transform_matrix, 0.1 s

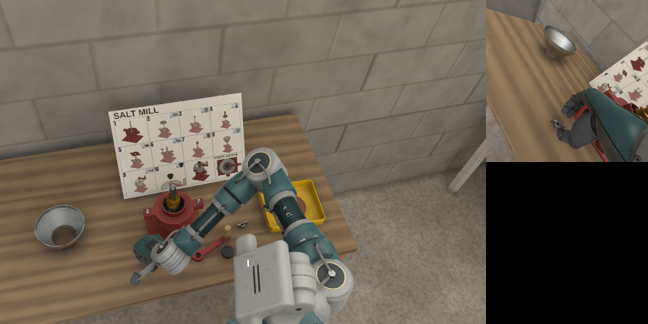R 486 40 808, 0 0 -100, 100 6 0, 28, tips 15 25 125, 23 68 125, 6 69 126, -10 40 66, -22 39 60. Base. Camera -87 302 2153, 42 -43 -80, -61 -78 10
matrix: -0.065 0.998 0.005 0.486 0.998 0.065 0.000 0.040 -0.001 0.005 -1.000 0.808; gripper: 0.028; thumb: 0.015 0.025 0.125; index: 0.023 0.068 0.125; middle: 0.006 0.069 0.126; ring: -0.010 0.040 0.066; little: -0.022 0.039 0.060
base: 0.000 0.000 0.000

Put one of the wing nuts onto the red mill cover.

matrix: -0.065 0.998 0.005 0.486 0.998 0.065 0.001 0.040 0.001 0.005 -1.000 0.805; middle: 0.006 0.069 0.125; little: -0.021 0.039 0.060
